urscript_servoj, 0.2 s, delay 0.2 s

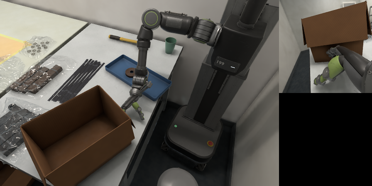R joints 126 72 0 104 107 -37 -130, 505 -278 43, 52 65 -55, 83 -53 16, 83, tips 16 -5 112, 25 104 108, 6 106 113, -12 105 108, -30 99 90. Torso joints 720. Camera 905 -10 797, -57 -33 -75, -52 85 2
servoj([2.2054, 1.2504, 0.0015, 1.8172, 1.8739, -0.6424, -2.2726])
rq_move(0)
set_thumb([0.016, -0.005, 0.112])
set_index([0.025, 0.104, 0.108])
set_middle([0.006, 0.106, 0.113])
set_ring([-0.012, 0.105, 0.108])
set_little([-0.030, 0.099, 0.090])
set_torso([0.720])

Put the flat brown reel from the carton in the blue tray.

servoj([2.3244, 1.2806, -0.1064, 1.8719, 1.8828, -0.6353, -2.3196])
set_index([0.025, 0.104, 0.107])
set_middle([0.006, 0.108, 0.112])
set_little([-0.030, 0.102, 0.088])
